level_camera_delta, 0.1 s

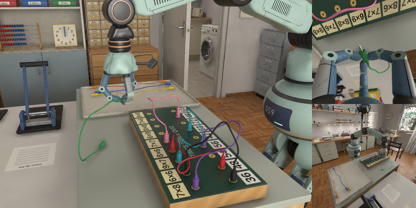R -99 275 714, -1 100 1, -50 0 -86, 14, tips 0 -15 132, 14 9 133, -11 6 132. Base. Camera 436, 0 37 93, 100 0 0

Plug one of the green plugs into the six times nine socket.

R501561501500500500487t500501500i496497498m503500499 B500500500
